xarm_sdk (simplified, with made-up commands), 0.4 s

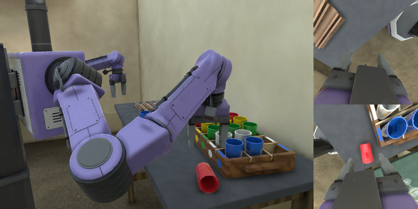R 331 -466 129, 11 13 -98, 76 -65 0, 75. L 512 333 129, 0 0 -100, -96 -26 0, 74. Base. Camera -138 -830 384, 61 75 -24, 77 -63 -3
right.set_servo_cartesian([331.3, -466.2, 129.0, -180.0, -9.9, 49.3])
right.set_gripper_position(678)
left.set_servo_cartesian([512.0, 333.1, 128.7, -179.9, -0.1, -74.7])
left.set_gripper_position(672)
base.move(0.0, 0.0, 0.0)

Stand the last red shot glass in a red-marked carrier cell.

right.set_servo_cartesian([331.5, -466.2, 77.3, -180.0, -9.9, 49.3])
left.set_servo_cartesian([512.0, 333.3, 128.7, -179.9, -0.1, -74.7])
